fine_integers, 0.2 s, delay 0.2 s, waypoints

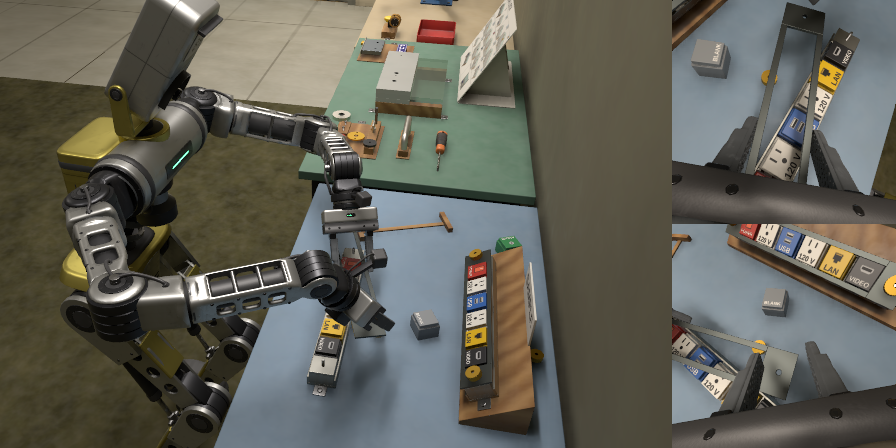R 579 -212 947, 41 49 -77, 77 -64 0, 47. L 498 -48 908, 24 -59 -77, -92 -39 0, 57. Base. Camera 705 -1039 1747, -19 79 -58, 97 25 1
57901,-21160,94745,-24493,-11523,-8890,4670,49811,-4804,90845,22057,-14670,7907,5715,0,0,0

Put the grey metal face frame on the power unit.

57901,-21165,94746,-24484,-11523,-8892,4670,48602,-9651,90139,19265,-17273,6998,3044,-2,-1,-1
